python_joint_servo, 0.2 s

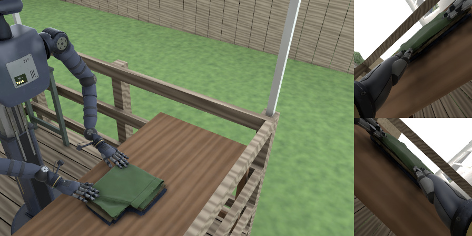R joints -4 18 -48 78 -71 -25 95, 412 -66 -16, 39 11 -91, 87 26 41, 30, tips 56 104 74, 27 144 96, 4 154 101, -17 144 97, -40 122 85. L joints -2 33 -57 83 -69 -38 111, 400 170 -15, 41 -4 -91, -90 11 -41, 30, tips 56 -104 74, 27 -144 97, 4 -154 101, -18 -144 99, -40 -124 84. Torso joints 880. Base. Camera 1322 -720 1224, -42 69 -59, 85 53 2
right.servo_j([-0.068, 0.318, -0.839, 1.359, -1.233, -0.439, 1.655])
right.gripper.move(0.030)
right.move_thumb(0.056, 0.104, 0.074)
right.move_index(0.027, 0.144, 0.096)
right.move_middle(0.004, 0.154, 0.101)
right.move_ring(-0.017, 0.144, 0.097)
right.move_little(-0.040, 0.122, 0.085)
left.servo_j([-0.036, 0.568, -0.996, 1.441, -1.196, -0.656, 1.939])
left.gripper.move(0.030)
left.move_thumb(0.056, -0.104, 0.074)
left.move_index(0.027, -0.144, 0.097)
left.move_middle(0.004, -0.154, 0.101)
left.move_ring(-0.018, -0.144, 0.099)
left.move_little(-0.040, -0.124, 0.084)
torso.move(0.880)
base.move(0.000, 0.000, 0.000)

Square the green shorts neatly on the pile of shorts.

right.servo_j([-0.053, 0.321, -0.854, 1.347, -1.104, -0.440, 1.549])
right.gripper.move(0.015)
right.move_index(0.028, 0.130, 0.109)
right.move_middle(0.004, 0.140, 0.115)
right.move_little(-0.039, 0.122, 0.086)
left.servo_j([-0.026, 0.568, -0.999, 1.434, -1.097, -0.629, 1.863])
left.gripper.move(0.015)
left.move_index(0.028, -0.131, 0.108)
left.move_middle(0.004, -0.140, 0.114)
left.move_ring(-0.017, -0.143, 0.100)
left.move_little(-0.040, -0.125, 0.084)
torso.move(0.878)
